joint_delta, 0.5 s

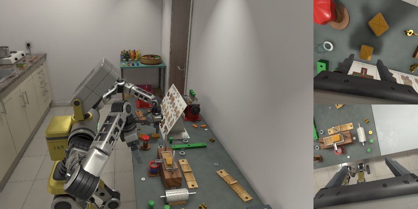R joints 153 71 -105 128 -60 104 -121, 295 -269 331, 29 0 -96, 0 -100 0, 110. L joints 107 54 -119 94 -81 74 38, 471 307 71, 0 0 -100, -4 100 0, 66. Torso joints 354. Base. Camera 230 -1031 911, 16 89 -43, 99 -17 2

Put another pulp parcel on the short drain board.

L456485462486481427502500
